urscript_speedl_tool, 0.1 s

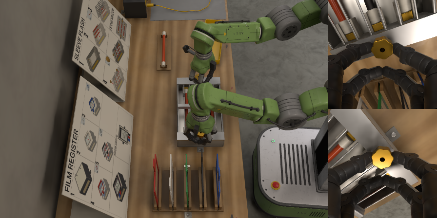R 92 1270 954, 0 100 0, 63 0 78, 21, tips 19 -18 147, 18 19 147, -18 6 142, -18 -6 142. L 68 1270 700, 0 100 0, 93 0 -37, 22, tips 18 18 146, 18 -20 147, -18 -6 142, -18 6 142. Base. Camera 1349, -4 84 54, 100 4 0

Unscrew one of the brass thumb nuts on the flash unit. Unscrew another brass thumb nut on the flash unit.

speedl(in_tool([0.000, 0.035, 0.001, 0.06, 0.04, -2.26]), a=5) # right
rq_move(241) # right
set_thumb([0.000, 0.000, 0.000]) # right
set_index([0.000, 0.000, 0.000]) # right
set_middle([0.000, 0.000, 0.000]) # right
set_ring([0.000, 0.000, 0.000]) # right
speedl(in_tool([0.011, 0.045, 0.000, 0.00, 0.00, -2.21]), a=5) # left
rq_move(241) # left
set_thumb([0.000, 0.000, 0.000]) # left
set_index([0.000, 0.000, 0.000]) # left
set_middle([0.000, 0.000, 0.000]) # left
set_ring([0.000, 0.000, 0.000]) # left
set_base([0.000, 0.000, 0.00])
